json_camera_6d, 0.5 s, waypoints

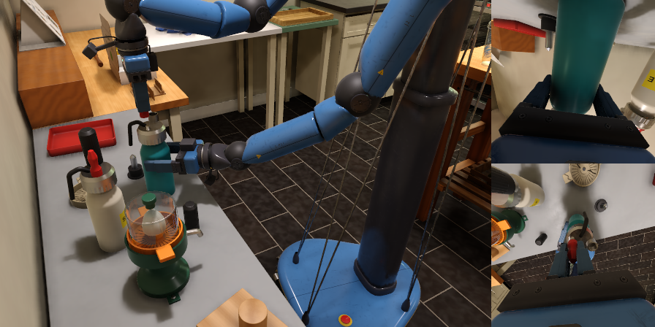R -241 -139 880, 1 84 55, -38 -50 77, 18. L -236 -17 983, -99 1 16, -13 55 -82, 75. Base. Camera 640, -1 -83 -55
{"right": {"position": [-0.241, -0.139, 0.880], "rotation": [-0.923, 0.220, -0.314, -0.384, -0.504, 0.774], "gripper": 0.018}, "left": {"position": [-0.236, -0.017, 0.983], "rotation": [0.095, 0.834, 0.543, -0.131, 0.551, -0.824], "gripper": 0.075}, "base": [0.000, 0.000, 0.000]}

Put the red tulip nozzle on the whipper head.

{"right": {"position": [-0.238, -0.119, 0.892], "rotation": [-0.924, 0.220, -0.314, -0.383, -0.504, 0.774], "gripper": 0.000}, "left": {"position": [-0.236, -0.017, 0.983], "rotation": [0.098, 0.835, 0.542, -0.130, 0.551, -0.824], "gripper": 0.065}, "base": [0.000, 0.000, 0.000]}
